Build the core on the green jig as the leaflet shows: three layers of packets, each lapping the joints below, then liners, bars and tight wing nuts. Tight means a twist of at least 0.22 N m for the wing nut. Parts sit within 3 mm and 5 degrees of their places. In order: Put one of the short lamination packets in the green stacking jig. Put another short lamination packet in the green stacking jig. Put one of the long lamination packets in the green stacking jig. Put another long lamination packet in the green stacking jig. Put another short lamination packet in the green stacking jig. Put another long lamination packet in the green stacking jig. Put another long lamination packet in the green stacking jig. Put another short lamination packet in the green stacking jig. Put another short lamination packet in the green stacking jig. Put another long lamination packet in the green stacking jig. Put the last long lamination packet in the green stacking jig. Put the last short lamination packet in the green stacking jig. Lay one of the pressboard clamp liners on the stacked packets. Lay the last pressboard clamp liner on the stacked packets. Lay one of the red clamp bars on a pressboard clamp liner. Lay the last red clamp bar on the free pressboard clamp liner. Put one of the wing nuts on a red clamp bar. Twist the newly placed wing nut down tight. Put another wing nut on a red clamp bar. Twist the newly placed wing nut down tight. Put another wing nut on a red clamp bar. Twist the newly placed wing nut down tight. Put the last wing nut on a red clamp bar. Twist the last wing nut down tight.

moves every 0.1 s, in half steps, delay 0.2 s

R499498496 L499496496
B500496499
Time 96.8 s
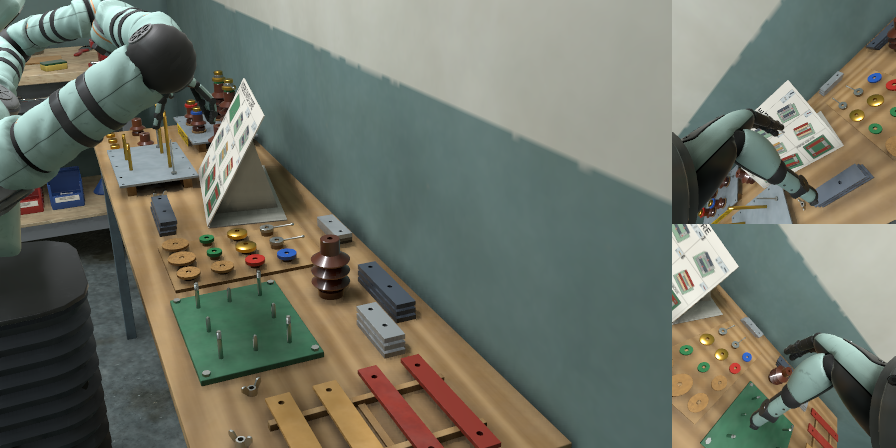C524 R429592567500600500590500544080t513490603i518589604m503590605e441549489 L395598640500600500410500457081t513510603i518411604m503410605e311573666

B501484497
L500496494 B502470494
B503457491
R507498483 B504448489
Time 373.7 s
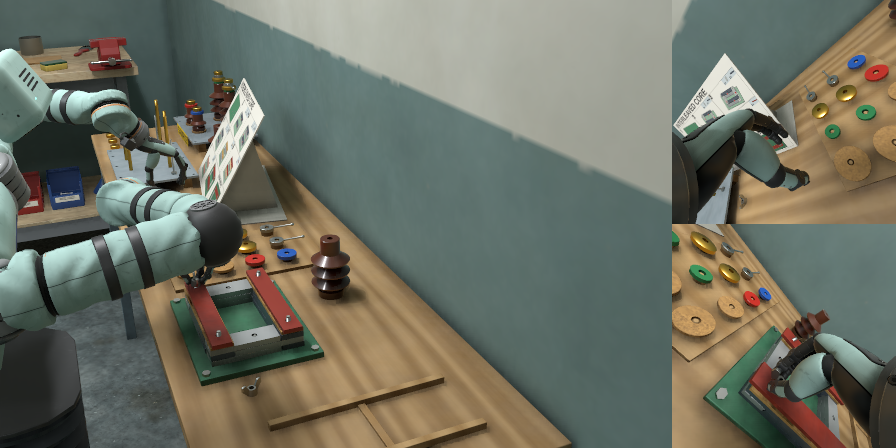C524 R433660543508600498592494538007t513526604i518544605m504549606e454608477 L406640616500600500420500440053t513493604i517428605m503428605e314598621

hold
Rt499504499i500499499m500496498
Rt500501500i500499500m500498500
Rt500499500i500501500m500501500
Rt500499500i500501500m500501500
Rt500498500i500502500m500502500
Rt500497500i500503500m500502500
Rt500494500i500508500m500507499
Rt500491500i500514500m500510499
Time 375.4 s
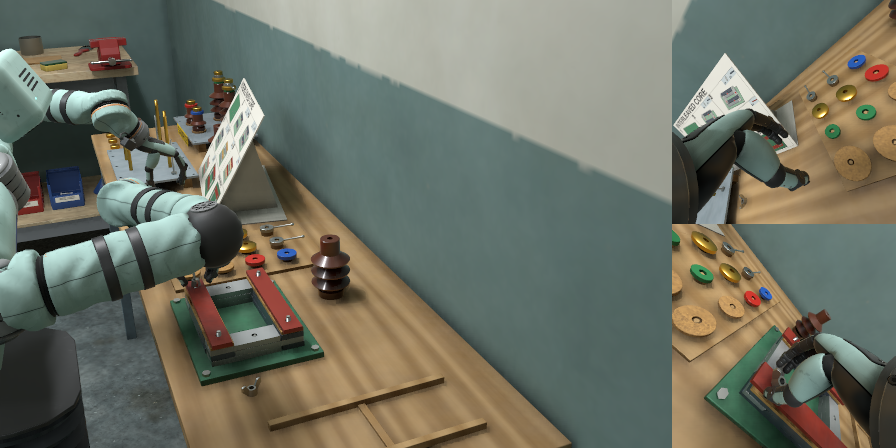C524 R433660543506600498592495538031t513518605i518561605m504561606e454608476 L405640616500600500420500440053t513493604i517428605m503428605e314598621

R516492522
R521494520
R532496513
R537498496t501503500
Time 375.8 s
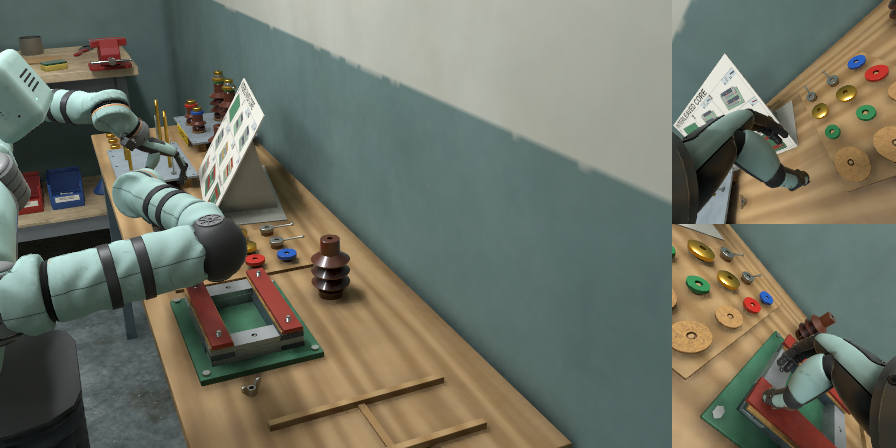C524 R437659547500600499592500538038t512513605i518563605m504564606e455613475 L406640616500600500420500440053t513493604i517428605m503428605e314598621

R533500479t500505500
R520498464
R505498458t498505499
R488498462
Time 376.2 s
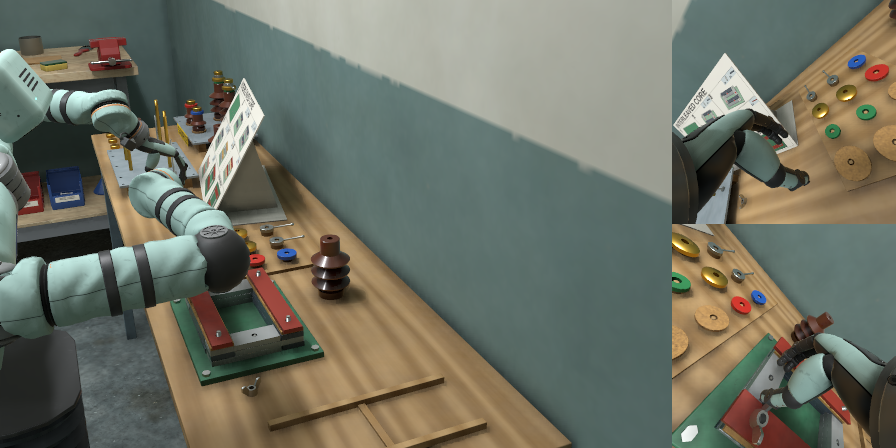C524 R444659546500600500593500538037t515513605i518563605m504564606e457616472 L406641616500600500420500440053t513493604i517428605m503428605e314598621

R471498469t496501499
R461498483
R458498501t497496501e493496523
R466496517t498494501
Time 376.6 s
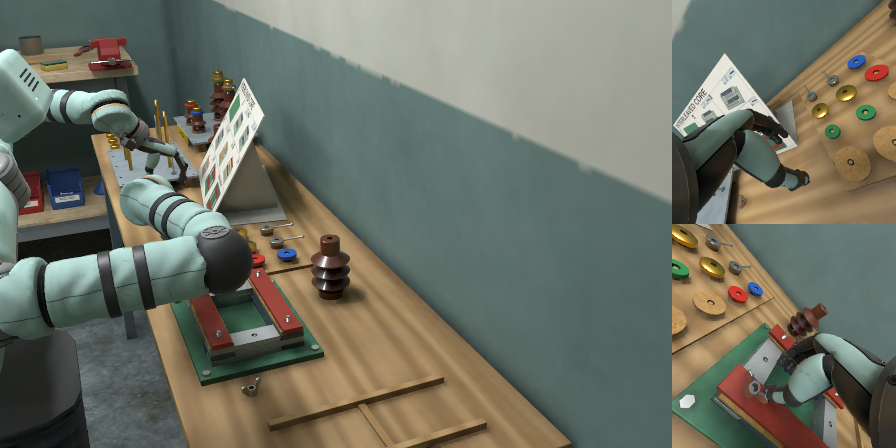C524 R440659539501600500593499538030t513520604i518563605m504564606e458613467 L406640616500600500420500440053t513493604i517428605m503428605e314598621

R476498531t500494501
R493498536t502495501
R509496535t504496501
R527496525t505499500
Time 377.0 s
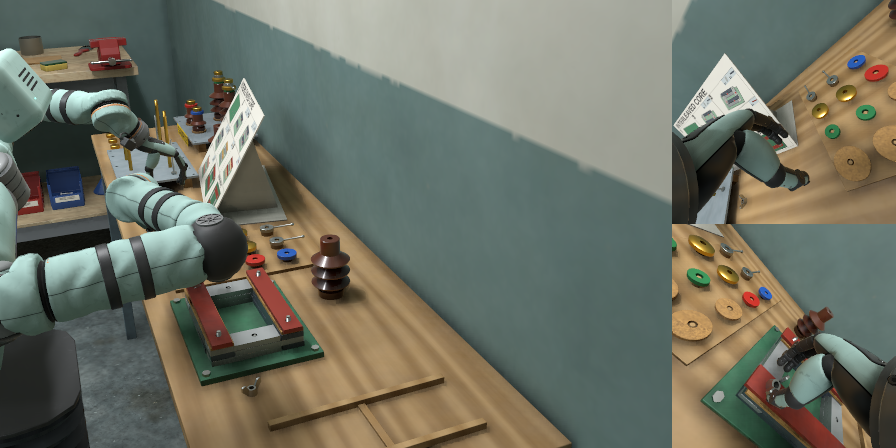C524 R434659544500600500592500538036t508515604i518563605m504564606e456612473 L406640616500600500420500440053t513493604i517428605m503428605e314598621

R537498511t506502500
R537498492
R532498477502500499500t503506500
R519498467t501507499e514516464
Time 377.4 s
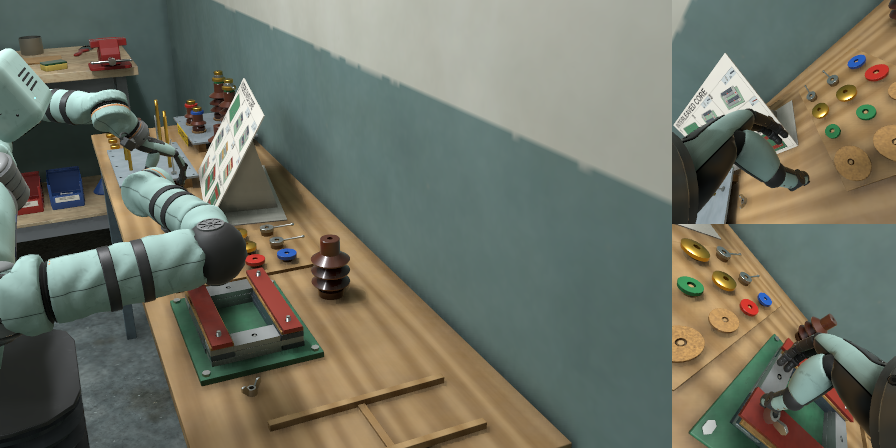C524 R440659548500600499593500538042t513509605i518563605m504564606e456614475 L405641616500600500420500440053t513493604i517428605m503428605e314598621

R503498459t498507499
R487498460t496506499
R473498469t494503500
R462498485t494500500
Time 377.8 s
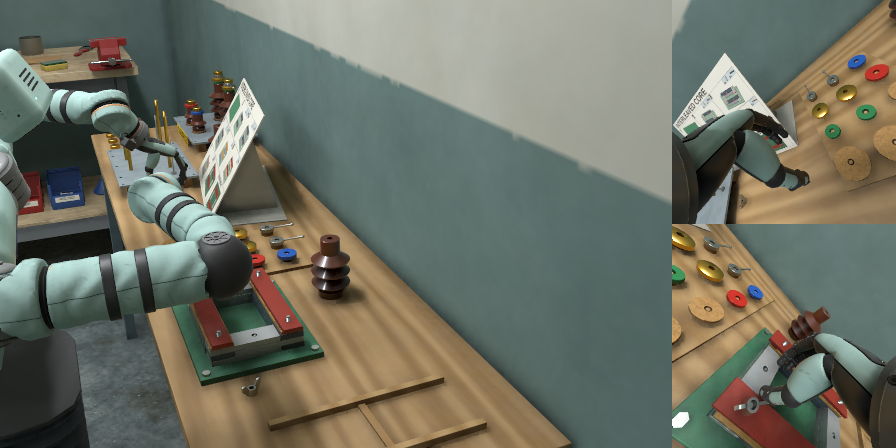C524 R444659542500600500593499538034t518517604i518563605m504564606e458616468 L406641616500600500420500440053t513493604i517428605m503428605e314598621

R458498501t495496500
R464498518t497494501
R476498531t499493501
R495498537t502494501e491518530
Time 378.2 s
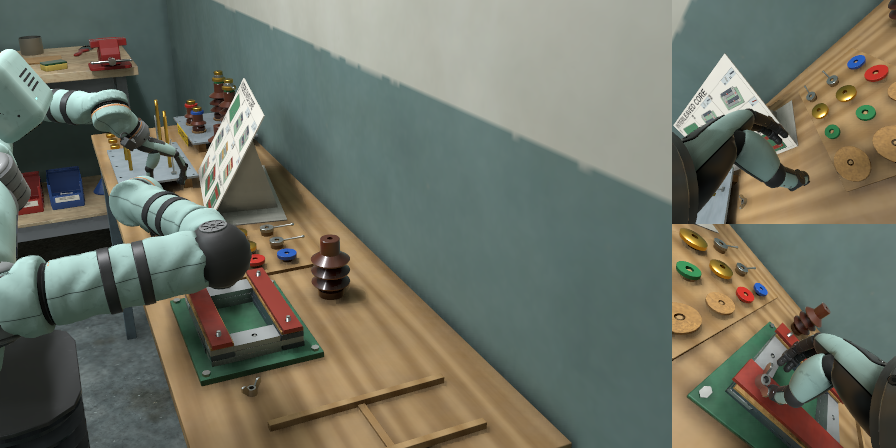C524 R436659540501600500592499538030t510521603i518563605m504564606e458612469 L406640616500600500420500440053t513493604i517428605m503428605e314598621

R511496534
R526496523t506499500
R537498511t506502500
R537498492t505504500
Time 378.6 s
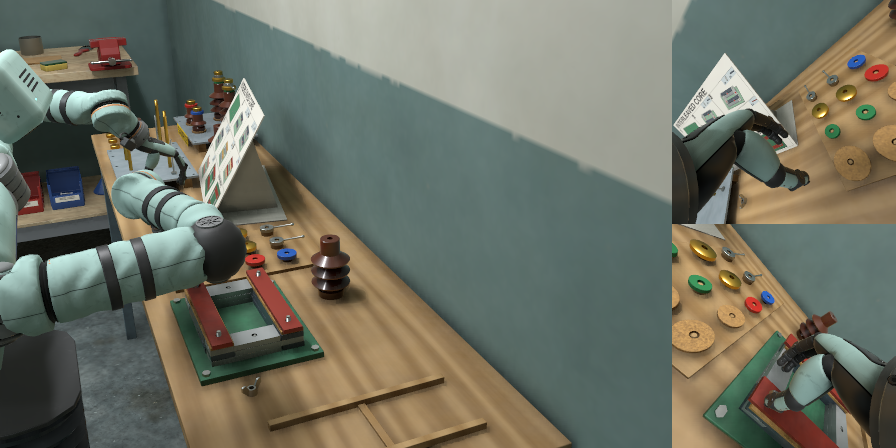C524 R436659548500600500592500538040t509511604i518563605m504564606e455614476 L405641616500600500420500440053t513493604i517428605m503428605e314598621

R532498477t503506500
R518498465t501507500
R503496459t498507500
R485498461
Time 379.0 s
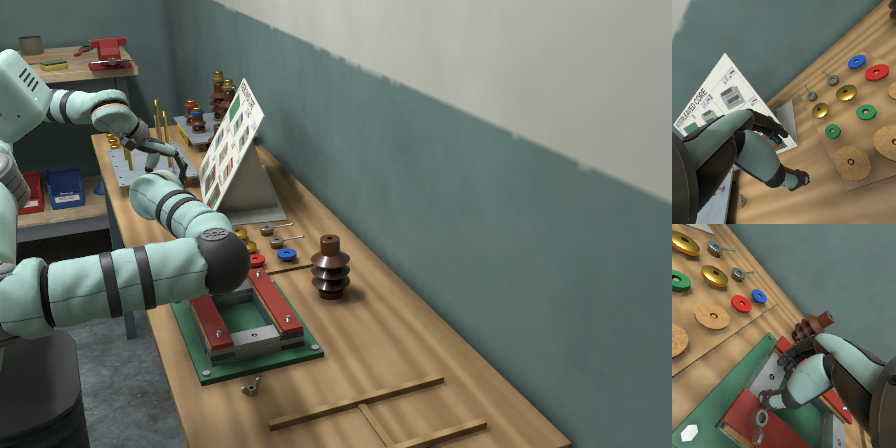C524 R444659546500600500593500538039t517512605i518563605m504564606e457617471 L405641616500600500420500440053t513493604i517428605m503428605e314598621

R471498469t495502500e501498491
R462498485t494499500
R459498503t495497500
R464498520t497495500
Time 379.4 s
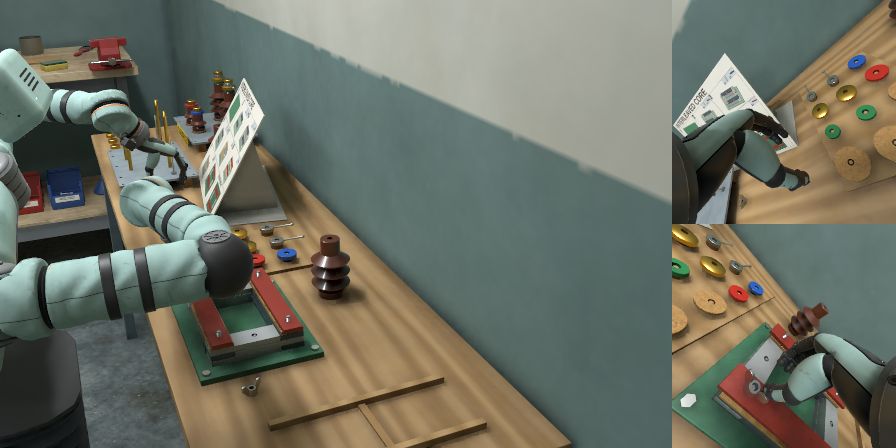C524 R440659539500600500593499538030t515521604i518563605m504564606e459615466 L406640616500600500420500440053t513493604i517428605m503428605e314598621

R477498533t499494500
R495498537t502494500
R513496534
R528496522t506498501
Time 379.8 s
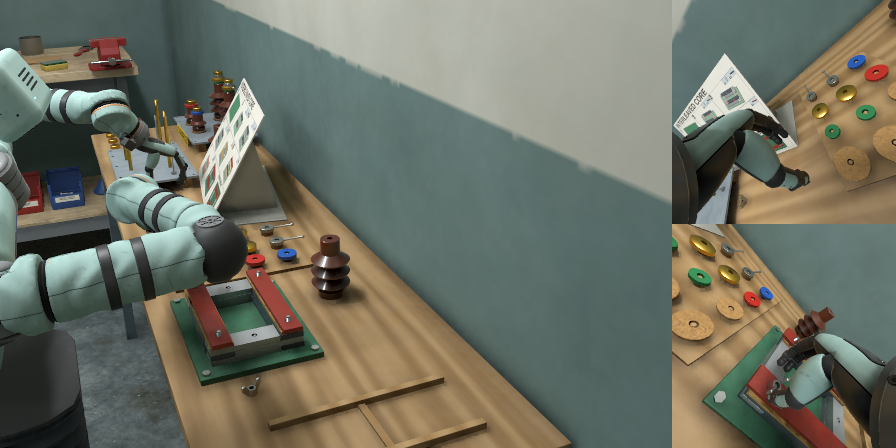C524 R434660544500600500592500538035t507516604i518563605m504564606e456612473 L406640616500600500420500440053t513493604i517428605m503428605e314598621

R537498509t506502501
R537498492e511528475
R532498475t503507500
R518498465t501507500
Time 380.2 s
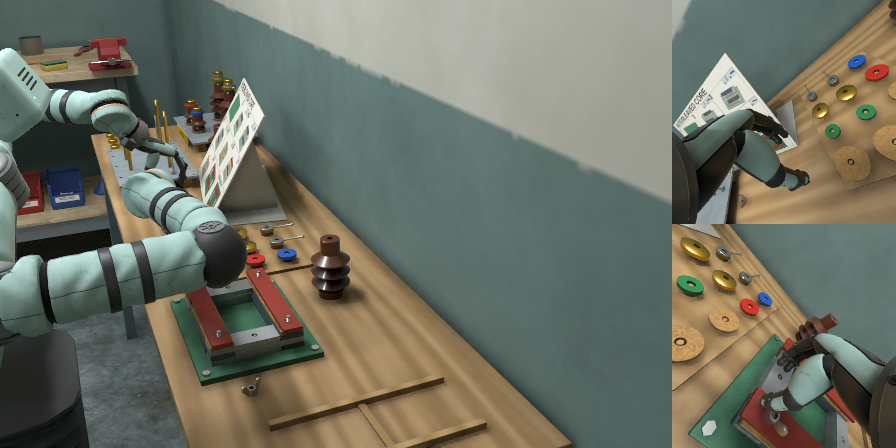C524 R441659549500600500592500538042t513509605i518563605m504564606e456615475 L405641616500600500420500440053t513493604i517428605m503428605e314598621

R502498460t498507499
R485498461t496505499
R471498469t495503499
R462498485t494499500
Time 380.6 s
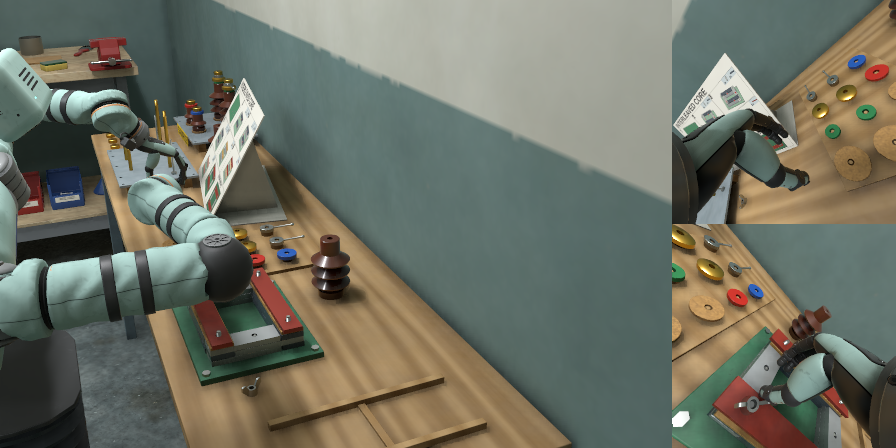C524 R443660542500600500593500538034t518517604i518563605m504564606e458617468 L406641616500600500420500440053t513493604i517428605m503428605e314598621

R458498501t495496500
R467498515t497494501
R482498521t499494501
R491496518t501494501
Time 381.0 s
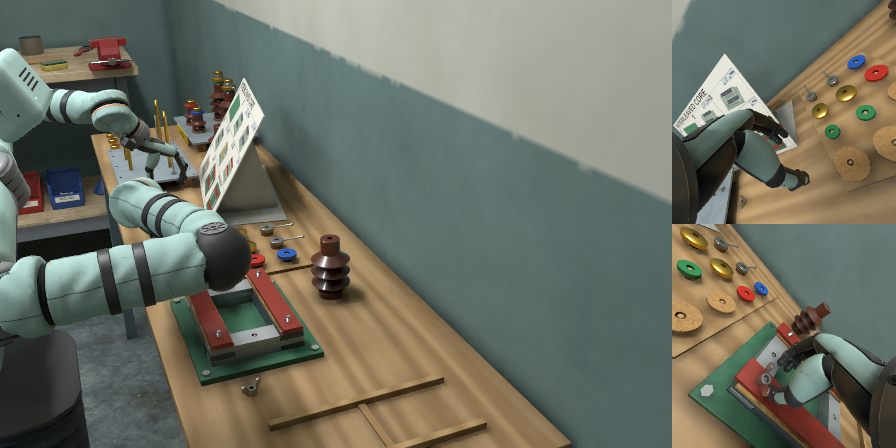C524 R436660540500600500592499538031t510520603i518563605m504564606e458613469 L406640616500600500420500440053t513493604i517428605m503428605e314598621

R497496511t503495501
R500496506t505497501
Rt506499500
Rt506500500
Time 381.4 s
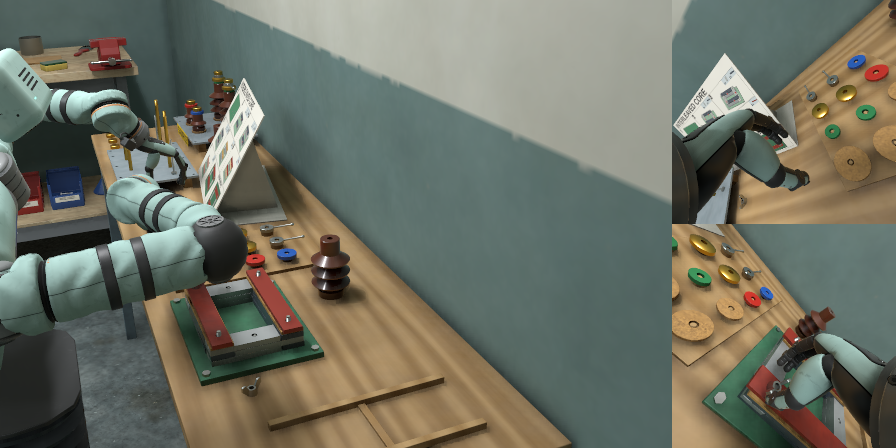C524 R435660544500600500592500538037t508513604i518563605m504564606e456612473 L406640616500600500420500440053t513493604i517428605m503428605e314598621

Rt506501500
Rt505502500
Rt505503500
hold
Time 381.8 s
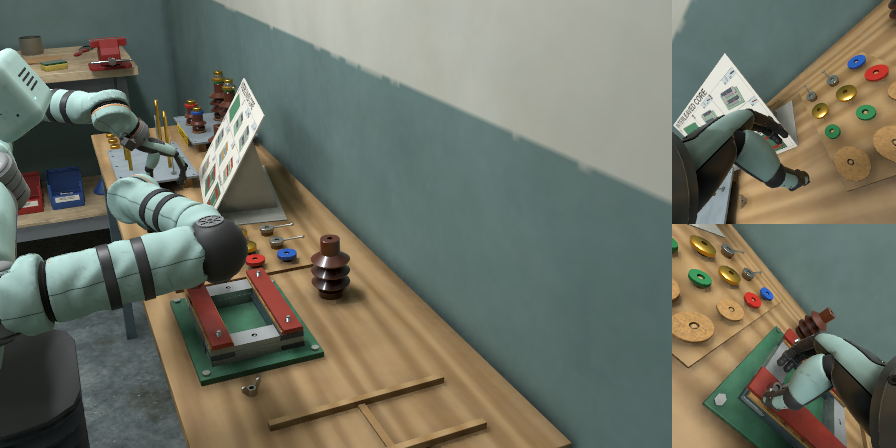C524 R435660544500600500592500538039t512512605i518563605m504564606e456613474 L406640616500600500420500440053t513493604i517428605m503428605e314598621

Rt503504500
hold
R500498500t502504500
R502498508
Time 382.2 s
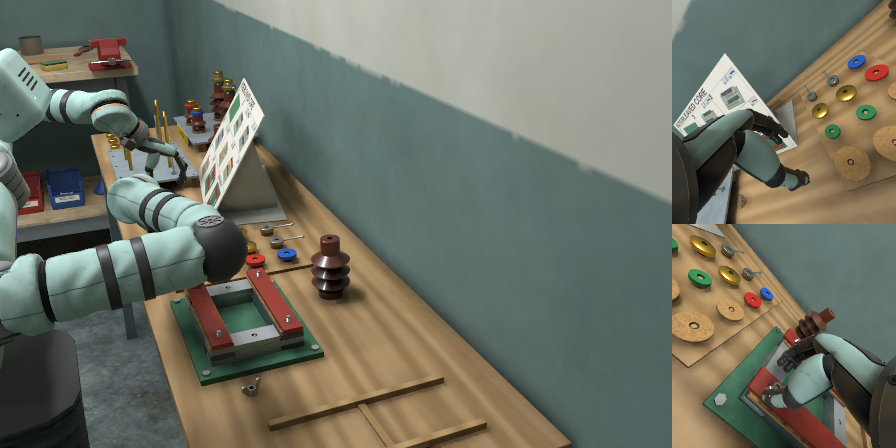C524 R435660544500600500592500538038t514513605i518563605m504564606e456613474 L406640616500600500420500440053t513493604i517428605m503428605e314598621

R507498516e499522509
R516498518501500502500
R521498512t502504499
R524496503t501505499
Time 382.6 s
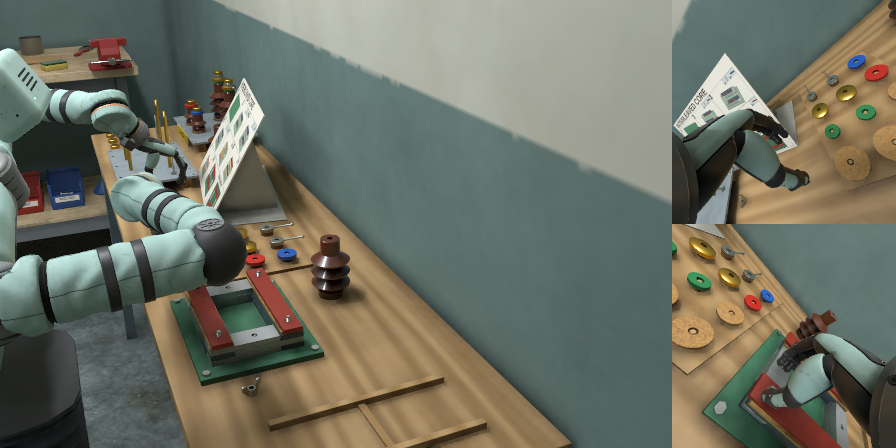C524 R436660546500600500592500538037t514514605i518563605m504564606e456614475 L405641616500600500420500440053t513493604i517428605m503428605e314598621

R524496496
R520496491t499507499
R517496488t498509499
R517498486t496510499
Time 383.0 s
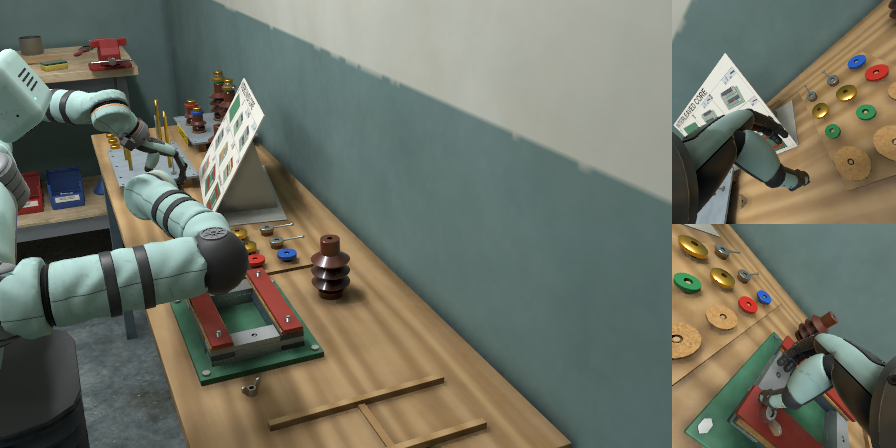C524 R441660547499600500592501538040t516511605i518563605m504564606e456617473 L405640616500600500420500440053t513493604i517428605m503428605e314598621

R514498485t494512499
R510496484t492513499
R509496482t490514499
R509498482
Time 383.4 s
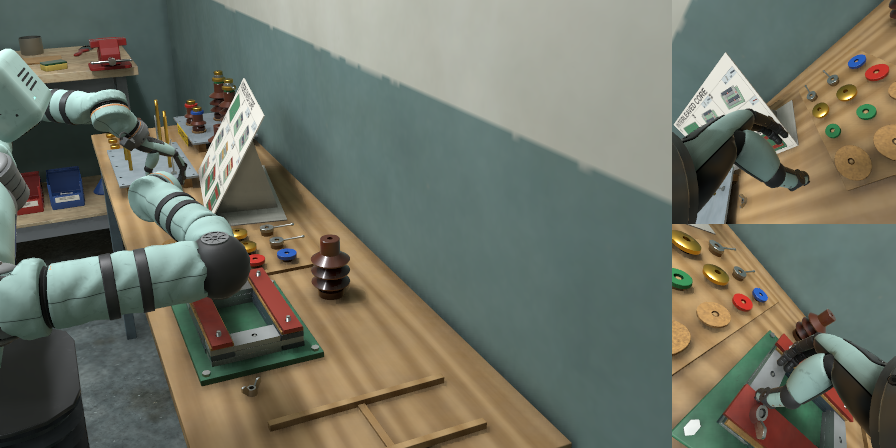C524 R443660546499600500592501538041t521510605i518563605m504564606e457618470 L405641617500600500420500440053t513493604i517428605m503428605e314598622

R507498483t486514498
R507498483t484514498
R507498483t482513497
R507498483t480513497
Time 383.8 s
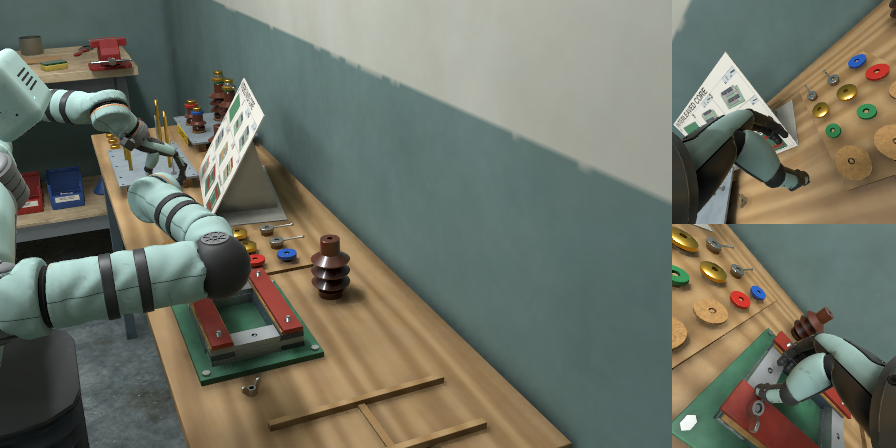C524 R443660544499600500593500537037t524514605i518563605m504564606e458617469 L405641617500600500420500440053t513493604i517428605m503428605e314598622

R507498483t479512497
Rt477511497
R507498483t476510497
Rt475510496
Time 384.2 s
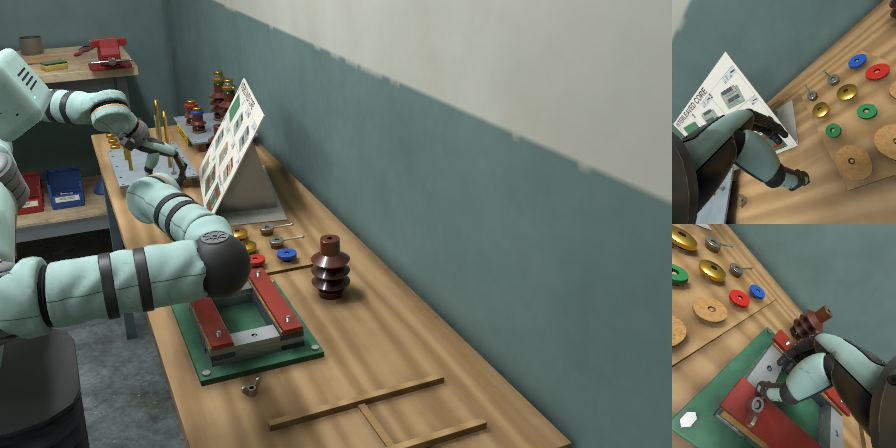C524 R443660543499600500593500537034t524517604i518563605m504564606e458617468 L405641617500600500420500440053t513493604i517428605m503428605e314598622

Rt474509496
Rt474508496
Rt474507496
R508498485t473507497
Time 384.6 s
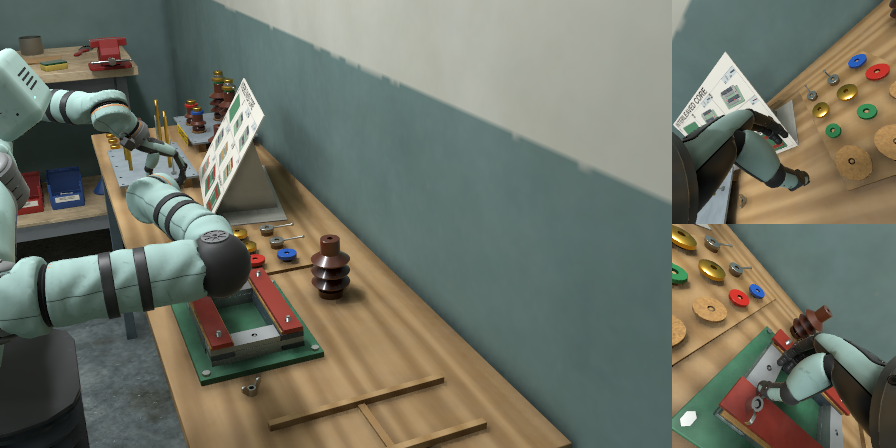C524 R443660543499600500593500537033t523518604i518563605m504564606e458617468 L405641617500600500420500440053t513493604i517428605m503428605e314598622

R506498492t473506497
R504496501t474505497
R504488501t473506496
R506480498t475507495 L501496496
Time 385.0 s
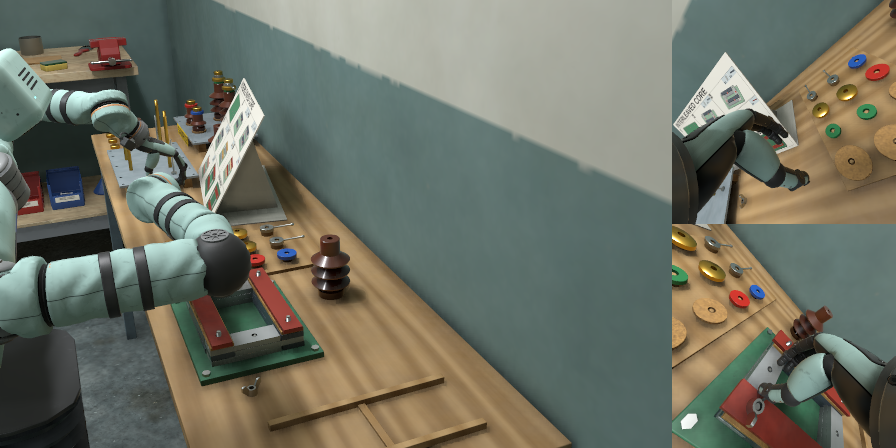C524 R443660544499600500593500537035t520516604i518563605m504564606e458616468 L405641617500600500420500440053t513493604i517428605m503428605e314598622

R503468497t476507495
R501460496t477506495
R498470494t487501498
Rt509495503
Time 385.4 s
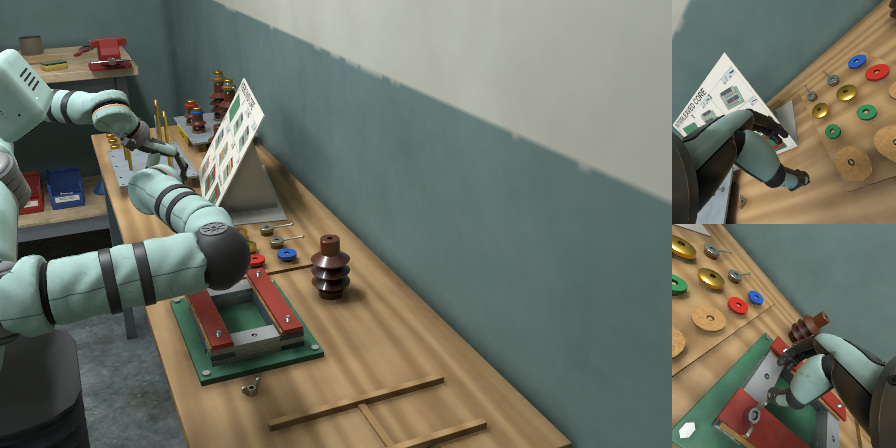C524 R443656546500600500593500537030t501521602i518563605m504564606e457614470 L406641616500600500420500440053t513493604i517428605m503428605e314598622

Rt517493504
Rt514495503
R501496496t509499501i500499500m500498500e501512497
R510492478500498500500e508514479
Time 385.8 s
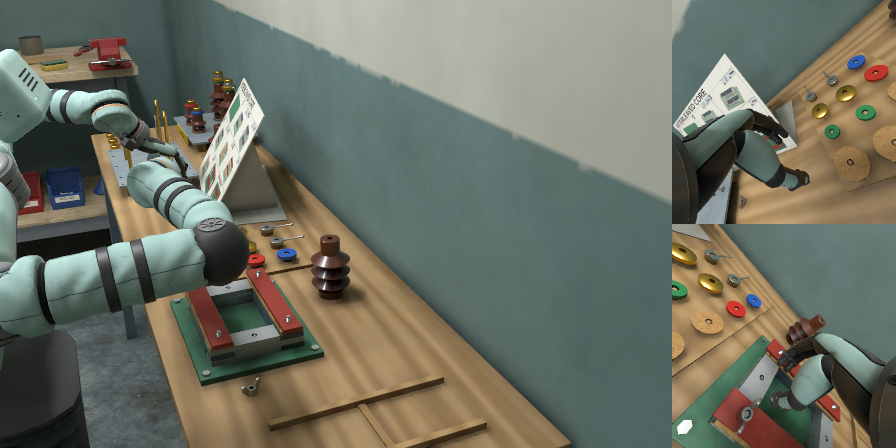C524 R443653545500600500592500538034t506517604i518563605m504564606e457612470 L406641616500600500420500440053t513493604i517428605m503428605e314598621

R520488460502494499500
R538490435502490499500
R552494416500486500500t501500500
R556498408498484501500e511542385
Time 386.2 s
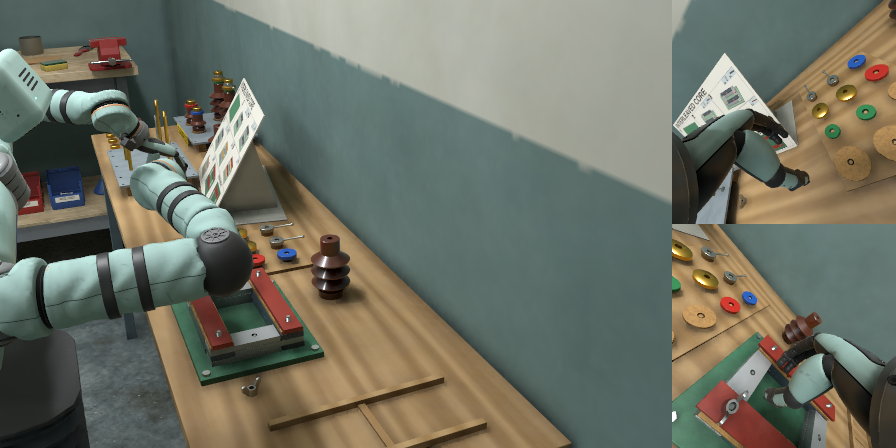C524 R447652540500600501591500541033t512516604i518562605m504562606e459614465 L406641616500600500420500440053t513493604i517428605m503428605e314598621

R556498406498484501500e499542382
R555498404499486498500e487534382
R551496404499486498500e476526382
R544498402498484501500
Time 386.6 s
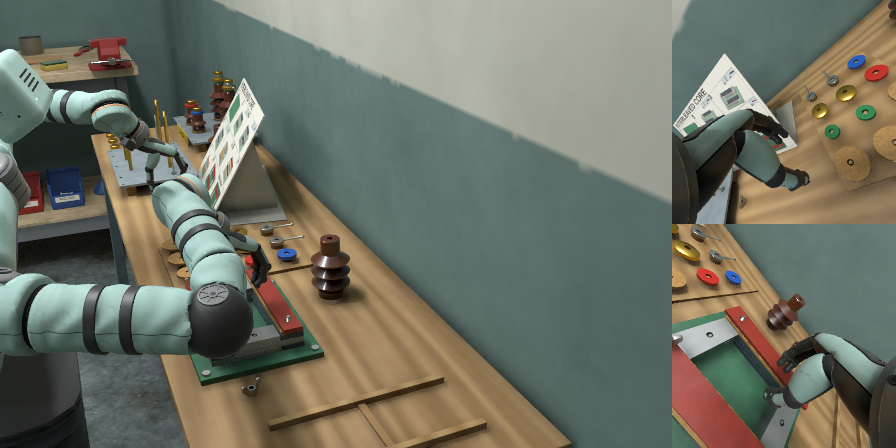C524 R459652520500600501585500552033t513516604i518562605m504562606e461621440 L406641616500600500420500440053t513493604i517428605m503428605e314598621

R538498397498484501500
R531498395500484500500
R524498393500484500500
R515498390498486501500
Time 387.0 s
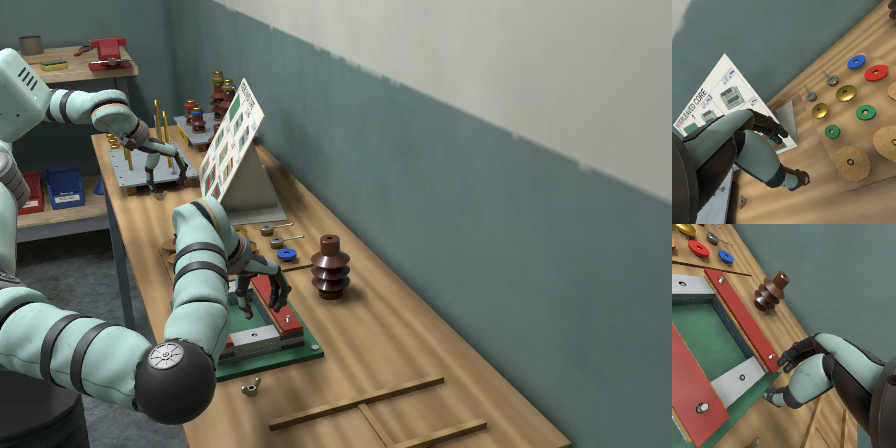C524 R469652497500600501579500562033t513516604i518562605m504562606e453624413 L406641616500600500420500440053t513493604i517428605m503428605e314598621

R506498391498486501500
R499498399500486500500
R494498410500486500500
R489500415499484503500e396328504
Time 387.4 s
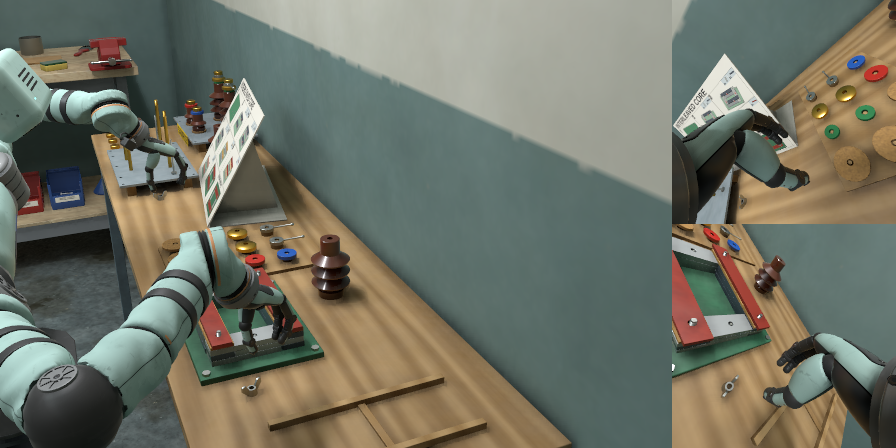C524 R472652474500600501571500570033t513516604i518562605m504562606e435615389 L406640616500600500420500440053t513493604i517428605m503428605e314598621

R490500406498486501500e406358522
R494500392499488498500e418434501
R492510387500486500500e434492479
R490528398500486500500
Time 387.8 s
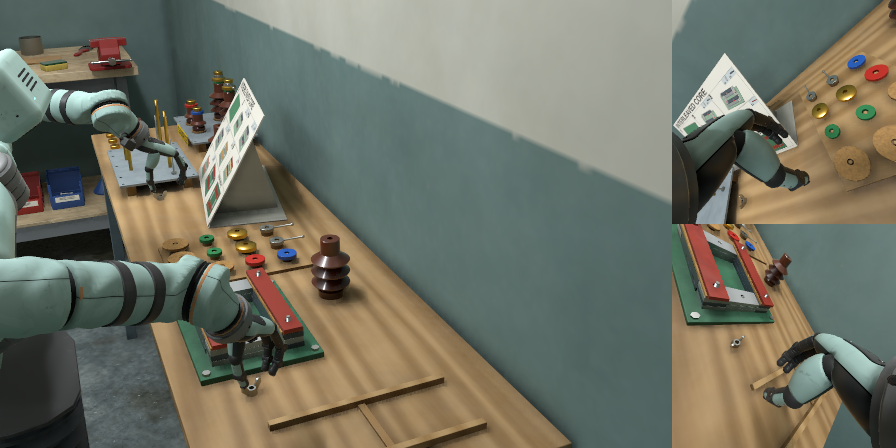C524 R471652454500600500563500578033t513516604i518562605m504562606e412583386 L406641616500600500420500440053t513493604i517428605m503428605e314598621

R492542423500486500500
R492546450499488503500
R493540477
R496528493498496501500
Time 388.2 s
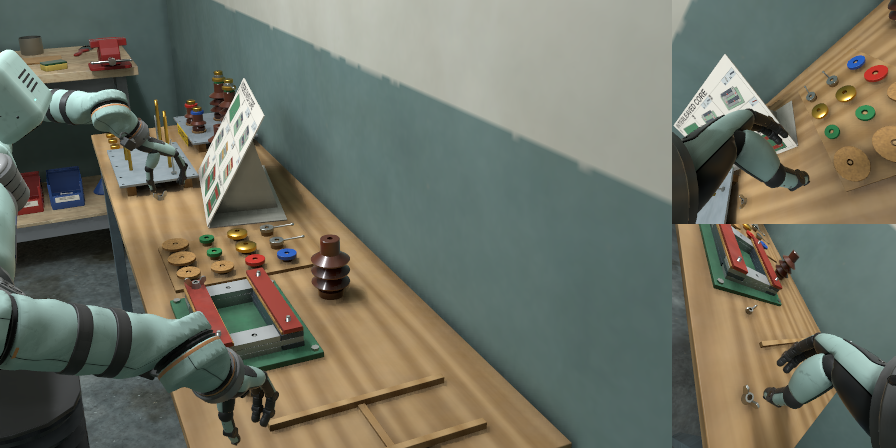C524 R469660434501600501555499584033t513516604i518562605m504562606e400583382 L406640616500600500420500440053t513493604i517428605m503428605e314598622

R497512499
hold
hold
R492520501
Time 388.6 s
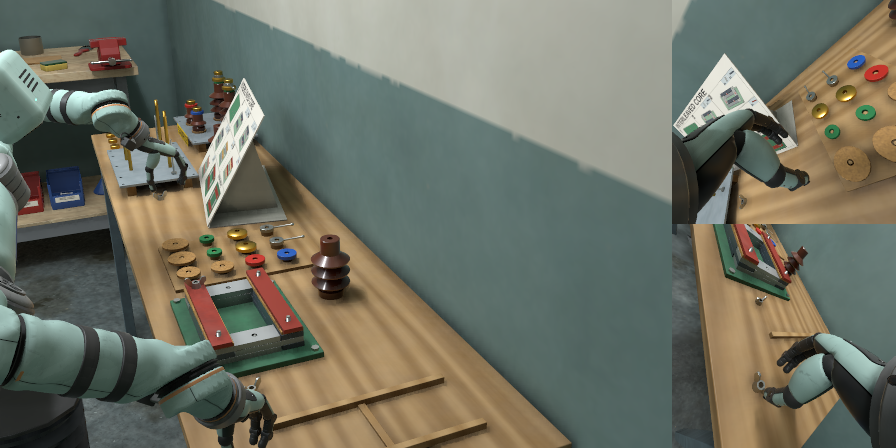C524 R469665432500600500553500585033t513516604i518562605m504562606e402586381 L406640616500600500420500440053t513493604i517428605m503428605e314598621

R490540501
R494538500
R496528499
R497518499
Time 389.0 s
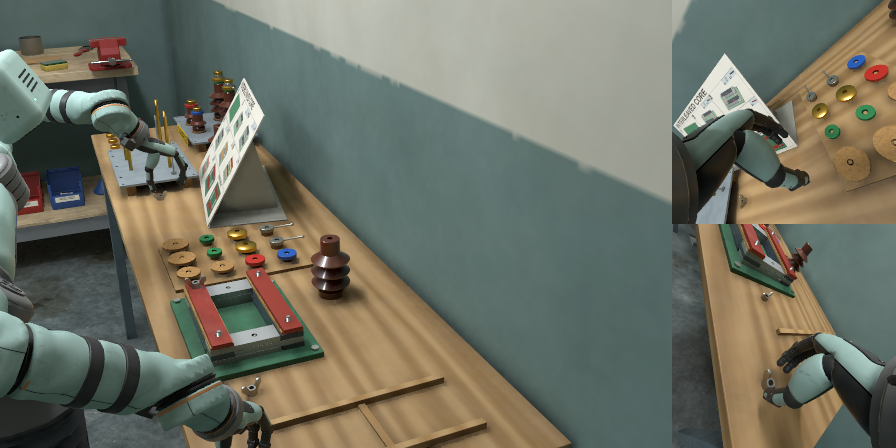C524 R468671433500600500553500585033t513516604i518562605m504562606e404587381 L406640616500600500420500440053t513493604i517428605m503428605e314598621

R498508501
R497502499
hold
hold
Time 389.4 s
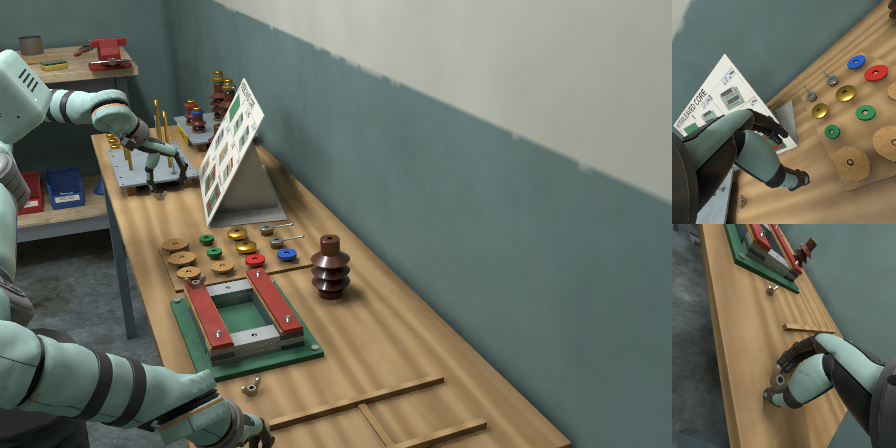C524 R468675433500600500553500585033t513516604i518562605m504562606e406589380 L406640616500600500420500440053t513493604i517428605m503428605e314598621

Rt500502500i500497500m500496500
Rt500504500i500495500m500494500
Rt500504500i500495500
Rt500504500i500495500m500494500
Rt500504500i500495500m500494500
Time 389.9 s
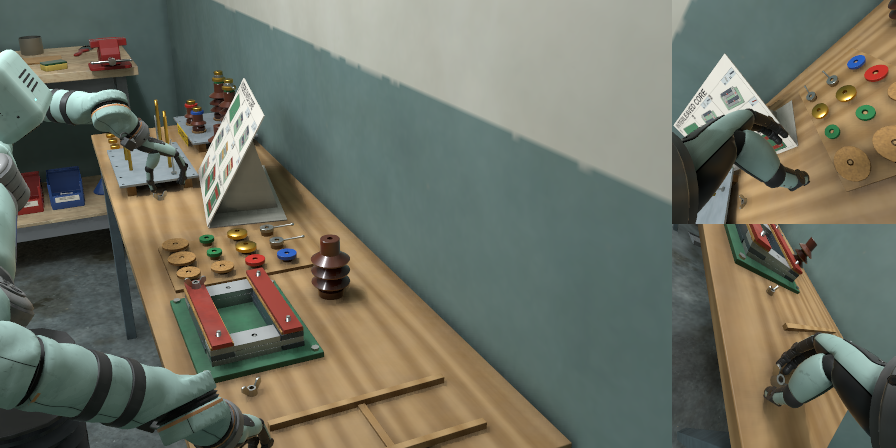C524 R468675432500600500553500585027t513519604i518559605m504558606e406589380 L406640616500600500420500440053t513493604i517428605m503428605e314598621

Rt500504500i500495500m500494500
Rt500504500i500494500m500494500
Rt500504500i500494500m500494500
Rt500504500i500494500m500494499
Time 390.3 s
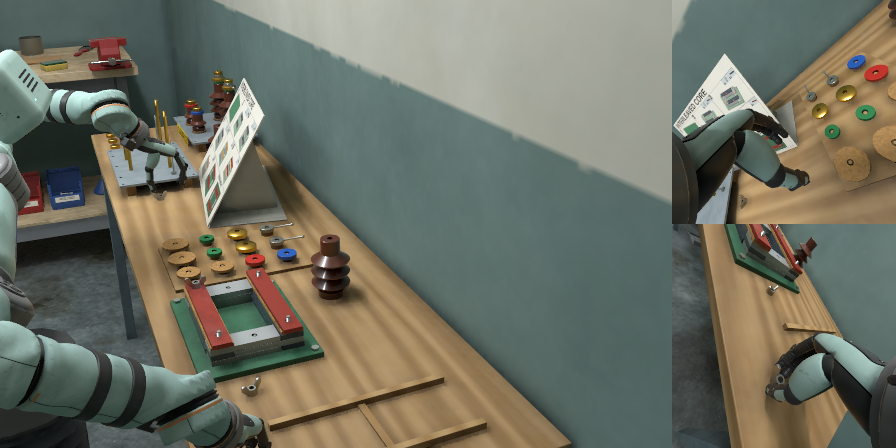C524 R468675432500600500553500585017t513523604i518553606m504552606e406589380 L406640616500600500420500440053t513493604i517428605m503428605e314598621

Rt500499500i500494500m500499499
Rt500501500i500496500m500498499
Rt500506499i499497499m500497499
Rt500509498m500496499
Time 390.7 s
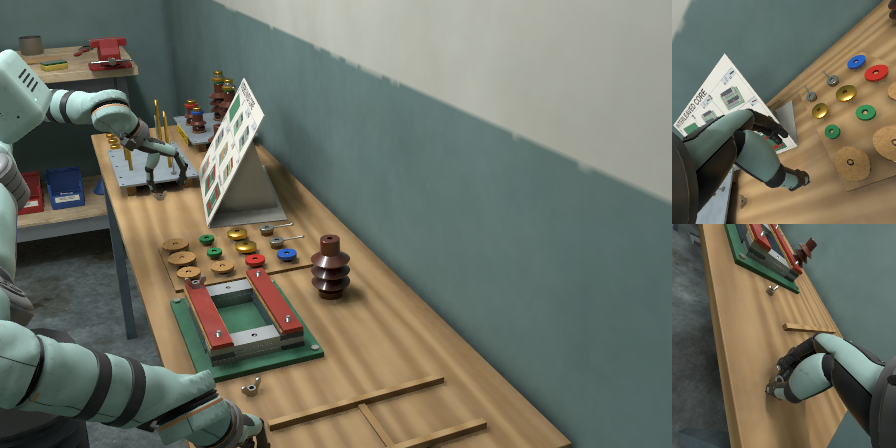C524 R468675432500600500553500585013t513523605i518547606m503549606e406589380 L406640616500600500420500440053t513493604i517428605m503428605e314598621

Rt500510498i499497499m500496499
Rt500509498i500497499
Rt500507498m500495498
Rt500507498
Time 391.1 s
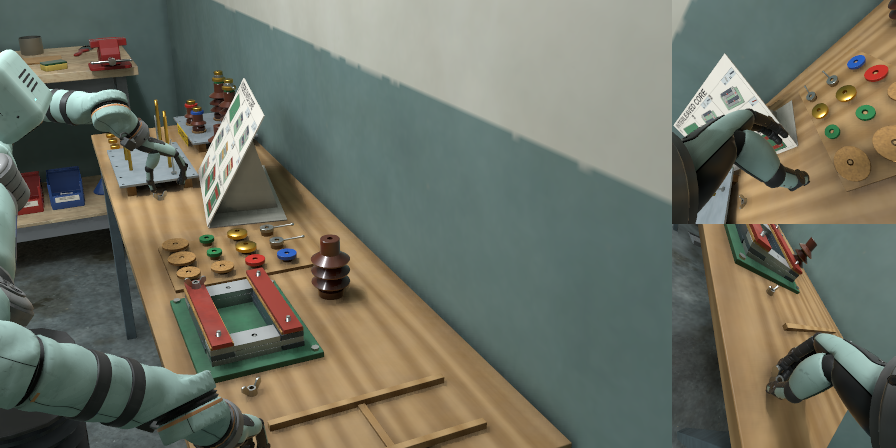C524 R468675432500600500553500585011t513524605i517547606m503548606e406589380 L406640616500600500420500440053t513493604i517428605m503428605e314598621

R500494500
R498476501
R499452504
R501430523
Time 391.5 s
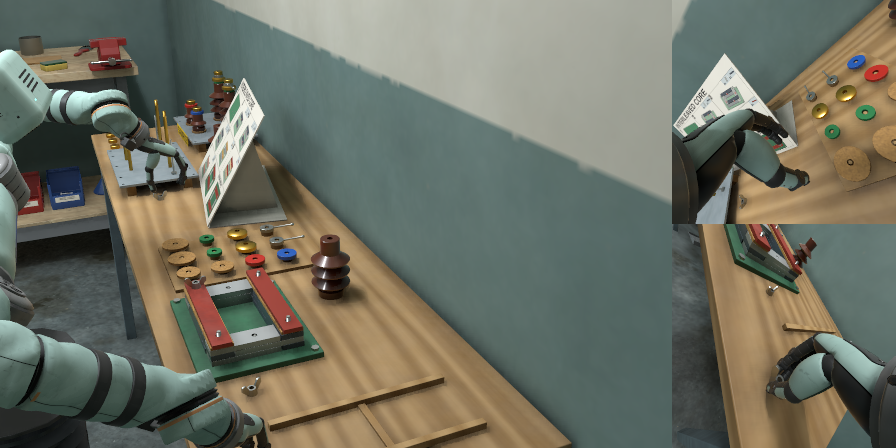C524 R468674433500600500553500585010t513524605i518547606m503548606e406589380 L406641616500600500420500440053t513493604i517428605m503428605e314598621

R504422543t499506499i500498499m501496499
R508434563
R511448578500502500500
R512464589500506500500t500507498
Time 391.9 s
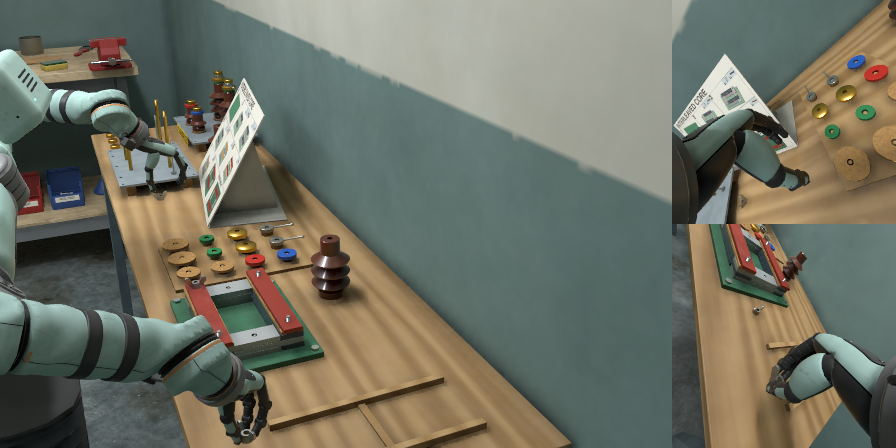C524 R469660439500600500553500585010t513524605i518547606m503548606e403585382 L406640616500600500420500440053t513493604i517428605m503428605e314598621

R510476594500510500500i499497499m500495498
R510484596503518501500
R512490595504528499500
R514494594503534497500e614636534
